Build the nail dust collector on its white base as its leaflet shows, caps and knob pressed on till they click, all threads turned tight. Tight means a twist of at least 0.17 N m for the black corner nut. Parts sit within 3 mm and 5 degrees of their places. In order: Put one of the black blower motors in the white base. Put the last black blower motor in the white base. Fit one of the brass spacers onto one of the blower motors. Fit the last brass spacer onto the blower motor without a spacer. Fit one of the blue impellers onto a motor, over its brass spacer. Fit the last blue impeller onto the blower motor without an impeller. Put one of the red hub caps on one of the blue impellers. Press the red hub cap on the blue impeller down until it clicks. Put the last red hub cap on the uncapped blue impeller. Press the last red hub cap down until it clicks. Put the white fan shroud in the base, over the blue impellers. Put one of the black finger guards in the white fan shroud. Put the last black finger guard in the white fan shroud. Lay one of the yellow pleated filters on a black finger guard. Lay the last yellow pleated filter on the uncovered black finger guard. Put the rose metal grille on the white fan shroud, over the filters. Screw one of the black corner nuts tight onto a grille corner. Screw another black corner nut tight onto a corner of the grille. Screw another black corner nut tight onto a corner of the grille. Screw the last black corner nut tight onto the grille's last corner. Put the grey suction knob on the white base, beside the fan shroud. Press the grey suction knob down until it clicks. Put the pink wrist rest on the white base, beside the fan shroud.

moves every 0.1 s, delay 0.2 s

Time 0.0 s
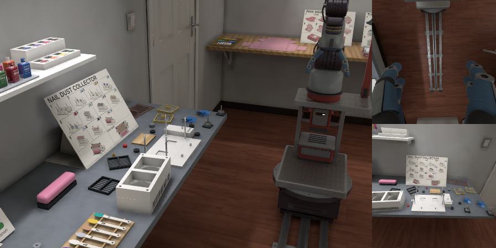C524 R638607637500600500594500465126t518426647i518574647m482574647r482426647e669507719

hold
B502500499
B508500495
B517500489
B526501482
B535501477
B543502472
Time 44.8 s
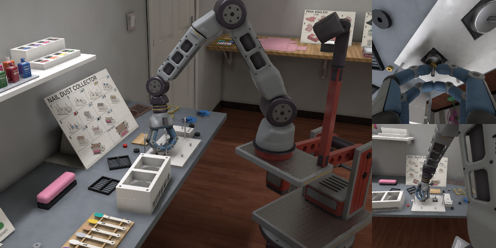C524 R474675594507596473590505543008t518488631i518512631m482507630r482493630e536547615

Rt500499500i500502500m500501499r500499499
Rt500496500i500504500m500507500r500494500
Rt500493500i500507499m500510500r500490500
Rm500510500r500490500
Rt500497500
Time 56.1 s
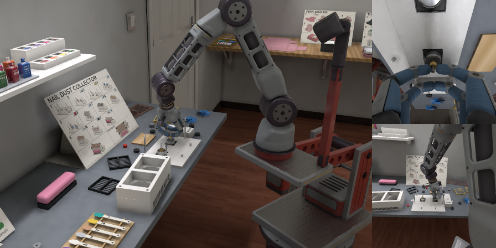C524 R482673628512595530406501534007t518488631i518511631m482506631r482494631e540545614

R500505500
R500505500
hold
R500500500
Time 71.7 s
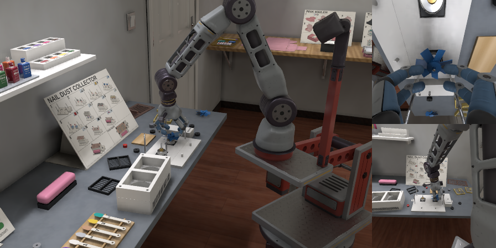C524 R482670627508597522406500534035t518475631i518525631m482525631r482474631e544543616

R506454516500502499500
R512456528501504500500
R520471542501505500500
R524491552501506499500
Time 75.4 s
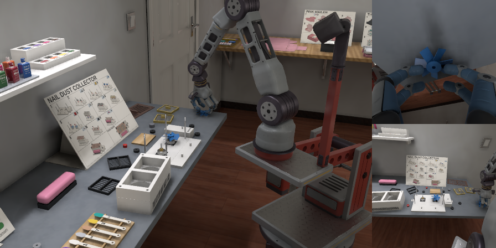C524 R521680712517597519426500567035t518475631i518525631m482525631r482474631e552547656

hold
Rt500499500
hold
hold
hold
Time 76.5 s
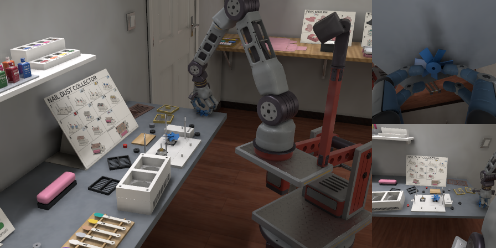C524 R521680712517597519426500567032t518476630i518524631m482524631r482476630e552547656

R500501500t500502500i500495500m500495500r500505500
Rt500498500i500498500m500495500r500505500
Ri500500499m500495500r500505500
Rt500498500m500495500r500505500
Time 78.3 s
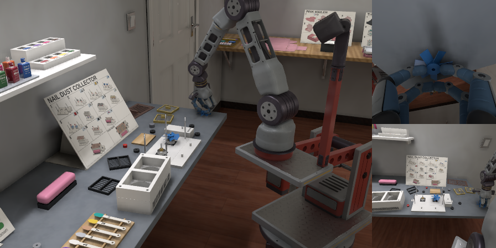C524 R521681712517597519426500567022t518481630i518518630m482506629r482493629e552547657

R493472486501498500500
R488465474500497500500t500503498i500495498m500498499r500503499
R483461461500496500500
R480461454500495500500
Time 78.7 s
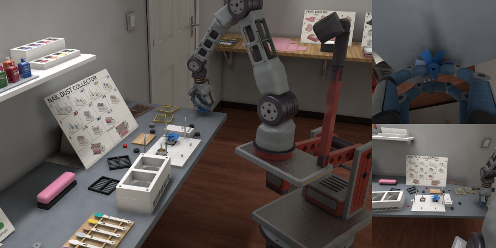C524 R520673709517596520425500566022t518481631i518519631m482506630r482493629e554545652

R478462449500495500500m500497499
R477463448499495499500t500504498i500494497m500496498r500504498
R476466446499495499500i500493497
R476468445499494500500t500505498m500495498r500505498
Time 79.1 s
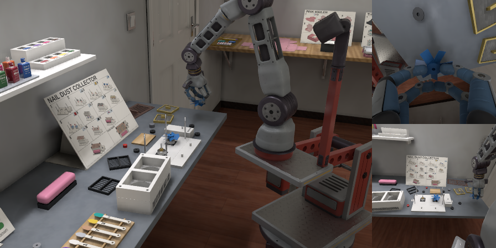C524 R512658690516596521421499561022t518481631i518519631m482506630r482493630e562539637

R475473443499494500500i500492496m500494497r500506497
R474479442499494500500
R473488440499494500500t500505497
R473494438499494500500i500492497
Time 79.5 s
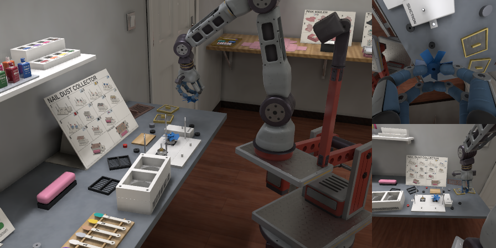C524 R502646668515596522416500554022t518481631i518519631m482506630r482494630e568536627

R473503438499494500500
R473511439500494500500
R474519440499494500500
R474524441499494500500
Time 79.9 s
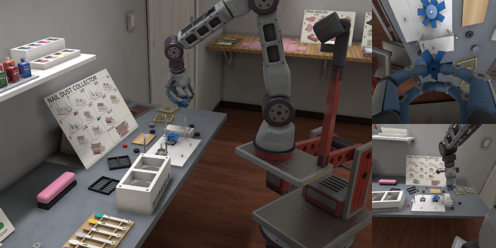C524 R491644644512596524412500547022t518481631i518519631m482506630r482494630e566536622

R474527442499494500500
R475529444499494500500
R478528449499495500500
R481527456499495501500
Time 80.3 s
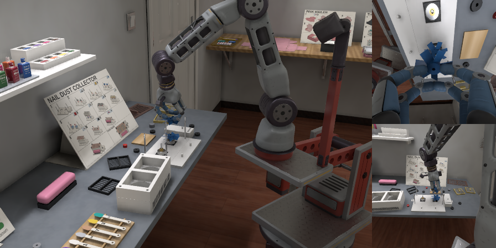C524 R481653620511596525408500539022t518481631i518519631m482506630r482494630e554539615

R486524469
R492520482
R496512493499499500500
hold
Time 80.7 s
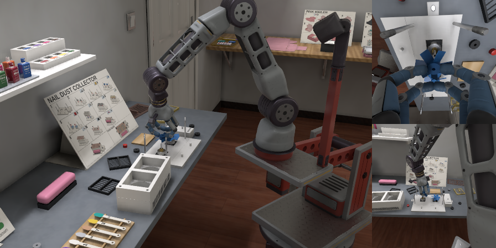C524 R475663605509596525406500534022t518481631i518519631m482506630r482494630e542545607

hold
hold
R499499499499500500500
R498498498497500500500
R497498497497500499500
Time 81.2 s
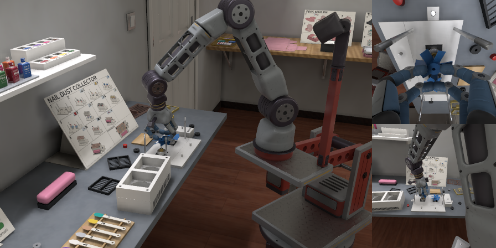C524 R474665604509597524406500533022t518481631i518519631m482506630r482494630e540546606

hold
R499502499
R501503500
R500504500
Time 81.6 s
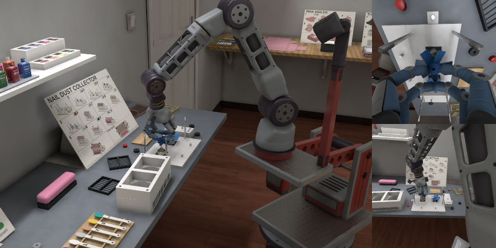C524 R473665603510597522406502533022t518481631i518519631m482506630r482494630e539546607

R500503500
R500504500
R500505500
R500506500
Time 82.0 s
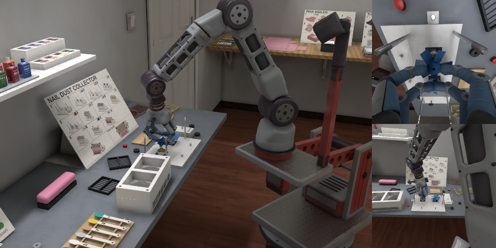C524 R473666603510597522406502533022t518481631i518519631m482506630r482494630e539547607

R500505500
R500505500
R500506500
R500506501
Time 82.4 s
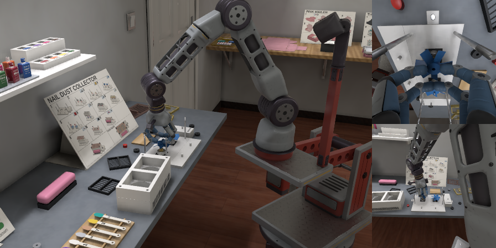C524 R473668603510597522406502533022t518481631i518519631m482506630r482494630e538547606

R500506501
R500505500
R500506500
R500504500
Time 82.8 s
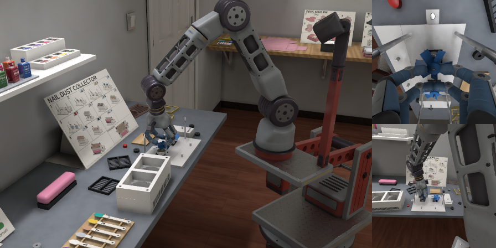C524 R473670603510597522406502533022t518481631i518519631m482506630r482494630e536548606

R500503500
R500500500
hold
hold
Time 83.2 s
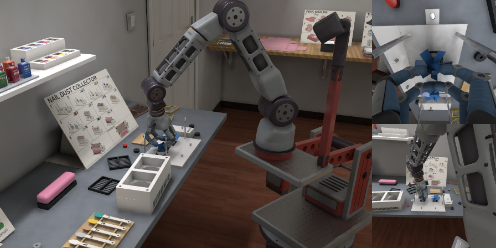C524 R473672603510597521406502533022t518481631i518519631m482506630r482494630e535548606

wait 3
Rt500504498i500495498m500496498r500504498
Rt500501500i500499500m500499500r500501500
Rt500499500i500501500m500501500r500499500
hold
Rt500498500i500502500m500501499r500499499
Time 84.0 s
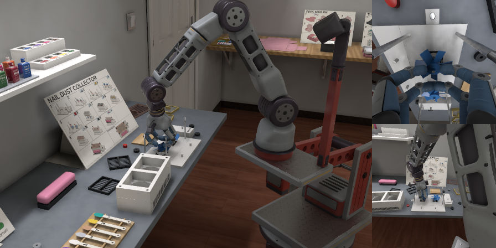C524 R473672603510597522406502533022t518481631i518519631m482506630r482493630e535548606

Rt500498500i500502500
Rt500496500i500504500m500504500r500496500
Rt500494500i500507500m500510501r500490501
Rt500493501i500509500m500516501r500484501
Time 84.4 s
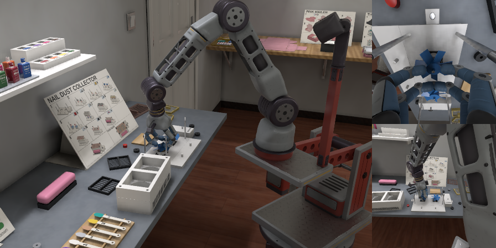C524 R473672603510597522406502533025t518479631i518520631m482507630r482492630e535548606

Rt500496500i500506499m500514500
Rt500499500i500502500r500492500
Rt500502500i500499500r500496500
Ri500498500m500502500
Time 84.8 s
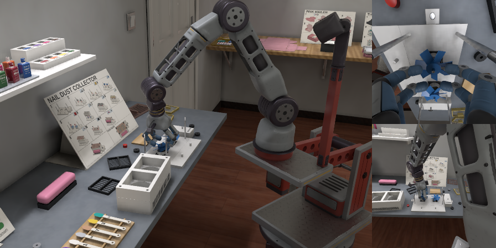C524 R473672603510597522406502533041t518472631i518528631m482521631r482478631e535548606

Ri500497500
hold
hold
R500492500t500503499i500498500m500498500r500503500
R500483499t500505499i500495500m500495500r500505500
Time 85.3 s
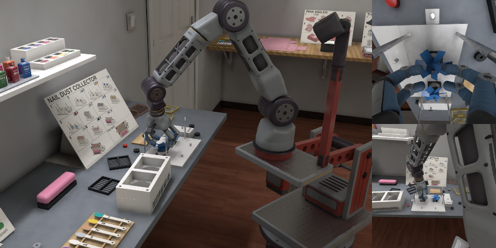C524 R473672603510597522406502533036t518474631i518526631m482525630r482474631e535548606

R501469494500499500500i500495500r500505500
R502462487500498500500t500503500i500496500m500496500r500504500
R505458472500495501500t500502500
R507463458501492501500t500500499i500496499m500496499r500504499
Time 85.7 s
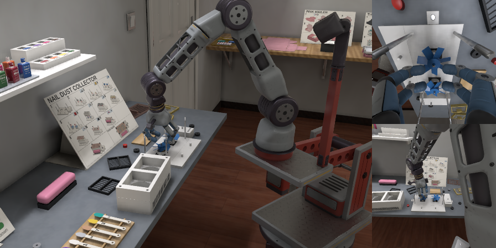C524 R473666602510597522406502533028t518478630i518522631m482522630r482478631e539546606

R510476447502490500500t500505497i500489495m500489495r500511495
R510492445502489500500t500501500i500500501m500500501r500499500
R508515456501492500500t500500502i500503502
R505530472500495501500i500505502
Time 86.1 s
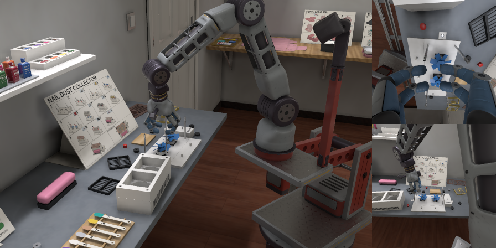C524 R476651587506597524403500524020t518481629i518516629m482516629r482484629e548543603

R502534489500498500500
R501525496i500501500m500501500
R500514500
hold
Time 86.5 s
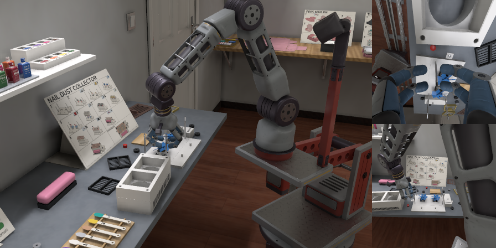C524 R478660574504597526401500515022t518481631i518519631m482519631r482481630e544546595

hold
hold
R501506501500502500500
R501514501501504500500
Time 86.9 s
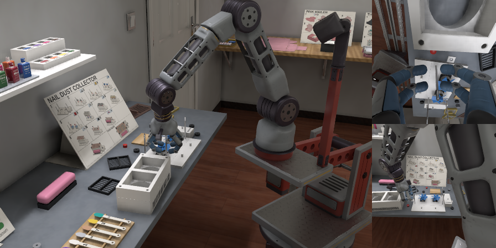C524 R478663574504597525401500515023t518481631i518519631m482519631r482480630e543547594

R502522500501505500500
R501525500501505500500
R501524500
R500520500
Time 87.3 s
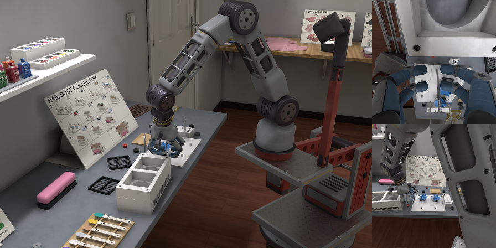C524 R479669574505596526402500520023t518481631i518519631m482519631r482480630e540549593

R501511500
R500504500500500500500
hold
hold
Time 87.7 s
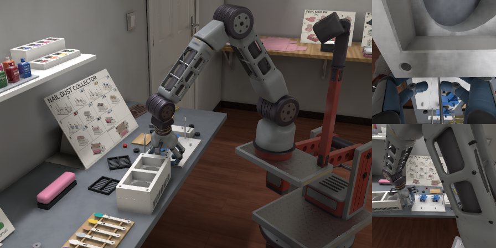C524 R479676575506596526402500522023t518481631i518519631m482519631r482480630e536552591

hold
R500501500
R500504500
R500506500
R500506500
R500506500
